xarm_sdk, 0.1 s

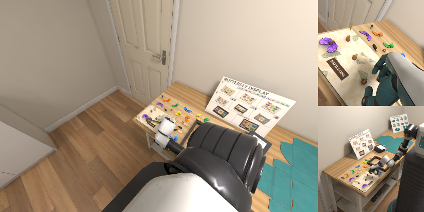R 317 -370 63, 18 6 -98, 49 -87 4, 18, tips 17 24 106, 17 70 107, 6 44 74, -10 40 66, -22 39 59. Base. Head -46 49. Camera 45 -60 739, 46 -47 -75, -72 -70 0
arm.set_servo_cartesian([316.6, -370.0, 63.2, 177.8, -10.4, 29.8])
arm.set_gripper_position(157)
arm.move_thumb(16.7, 23.9, 106.1)
arm.move_index(16.9, 69.7, 107.5)
arm.move_middle(6.1, 43.5, 74.1)
arm.move_ring(-10.1, 40.5, 65.9)
arm.move_little(-21.5, 39.1, 59.4)
base.move(0.0, 0.0, 0.0)
head.move(-45.8, 48.6)

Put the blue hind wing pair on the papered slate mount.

arm.set_servo_cartesian([264.3, -368.6, 62.9, 177.9, -5.9, 37.3])
arm.set_gripper_position(163)
arm.move_thumb(16.7, 23.7, 106.1)
arm.move_index(16.9, 69.6, 107.5)
arm.move_middle(6.1, 43.6, 74.2)
arm.move_ring(-10.2, 41.3, 65.8)
arm.move_little(-20.8, 39.1, 58.7)
